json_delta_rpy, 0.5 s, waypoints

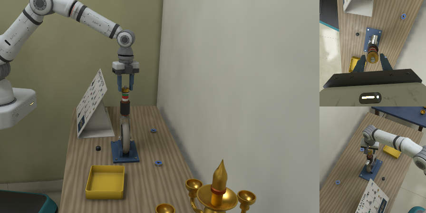R 674 -5 321, 1 0 -100, 86 52 1, 43. Camera 893 -1371 767, -4 93 -36, 100 7 6

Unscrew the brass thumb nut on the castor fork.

{"arm": {"position": {"x": 0.3, "y": 0.2, "z": 0.1}, "rotation": {"roll": 0.9, "pitch": 0.4, "yaw": -64.6}}}
